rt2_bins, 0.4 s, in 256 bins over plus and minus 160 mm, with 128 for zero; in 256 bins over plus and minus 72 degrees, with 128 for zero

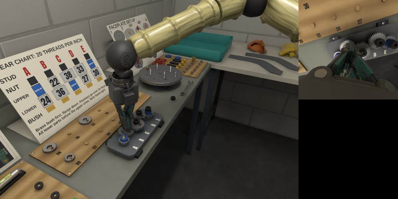R 751 11 74, 0 0 -100, -40 -92 0, 0. Camera 356 402 509, 51 -67 -53, -79 -61 1

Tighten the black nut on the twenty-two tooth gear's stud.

0 128 128 128 128 128 48 255
